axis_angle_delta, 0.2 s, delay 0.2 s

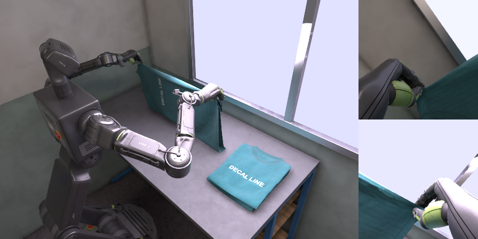R 596 -306 351, 62 0 -78, 78 -1 62, 0, tips 15 45 121, 16 60 125, 4 57 125, -12 52 122, -28 53 109. L 596 313 350, 62 0 -79, -79 0 -62, 0, tips 14 -51 120, 20 -57 126, 4 -54 125, -12 -50 122, -27 -51 109. Base. Camera -240 -1030 1061, 51 62 -60, 73 -68 -7

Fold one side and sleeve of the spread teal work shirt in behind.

right position: -3.3 -0.1 -3.6; rotation: -0.08 1.00 0.01 3.0; thumb: 0.5 3.0 -1.8; index: 0.4 -2.3 -1.0; middle: 0.1 -1.1 -0.5; ring: 0.0 0.1 0.0; little: 0.0 0.0 0.0
left position: -3.4 0.1 -3.5; rotation: 0.06 1.00 0.02 3.4; thumb: 0.6 -2.5 -1.6; index: 0.0 2.2 -1.0; middle: 0.1 1.1 -0.5; ring: 0.0 0.0 0.0; little: 0.0 0.0 0.0
base: 0.0 0.0 0.0
